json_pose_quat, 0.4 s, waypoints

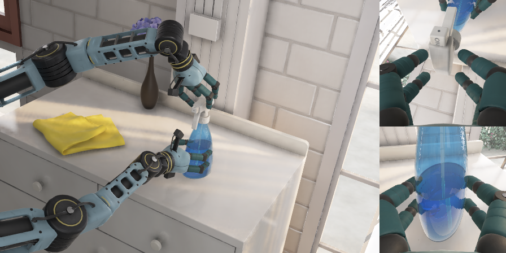R 711 207 74, 81 54 -22, 56 -83 0, 53, tips 19 -34 130, 19 36 131, -19 37 131, -19 -39 131. L 709 208 251, 52 15 -84, -62 74 -25, 38, tips 19 27 131, 19 -27 131, -19 -26 131, -19 27 131. Camera 307 -937 862, 27 82 -50, 96 -26 9
{"right": {"position": [0.711, 0.207, 0.074], "rotation": [0.182, -0.747, -0.229, -0.597], "gripper": 0.053, "thumb": [0.019, -0.034, 0.130], "index": [0.019, 0.036, 0.131], "middle": [-0.019, 0.037, 0.131], "ring": [-0.019, -0.039, 0.131]}, "left": {"position": [0.709, 0.208, 0.251], "rotation": [0.279, -0.358, 0.891, -0.029], "gripper": 0.038, "thumb": [0.019, 0.027, 0.131], "index": [0.019, -0.027, 0.131], "middle": [-0.019, -0.026, 0.131], "ring": [-0.019, 0.027, 0.131]}}

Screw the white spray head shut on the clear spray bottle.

{"right": {"rotation": [0.183, -0.747, -0.228, -0.597], "gripper": 0.038, "thumb": [0.019, -0.005, 0.121], "index": [0.019, -0.009, 0.113], "middle": [-0.019, -0.008, 0.114], "ring": [-0.019, 0.006, 0.116]}, "left": {"position": [0.714, 0.207, 0.240], "rotation": [0.279, -0.357, 0.891, -0.029], "gripper": 0.040, "thumb": [0.019, 0.028, 0.132], "index": [0.019, -0.029, 0.131], "middle": [-0.019, -0.028, 0.132], "ring": [-0.019, 0.028, 0.131]}}
